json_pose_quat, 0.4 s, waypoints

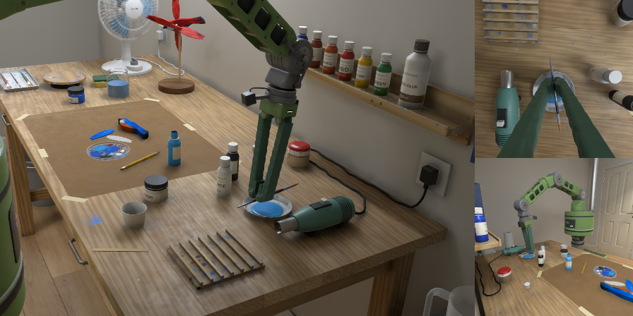R 749 104 55, -15 -2 -99, -18 98 1, 2. Camera 122 -788 641, 48 77 -42, 86 -51 5
{"arm": {"position": [0.749, 0.104, 0.055], "rotation": [0.078, 0.089, -0.993, 0.003], "gripper": 0.002}}

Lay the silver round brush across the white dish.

{"arm": {"position": [0.750, 0.100, 0.037], "rotation": [0.072, 0.089, -0.993, 0.005], "gripper": 0.001}}
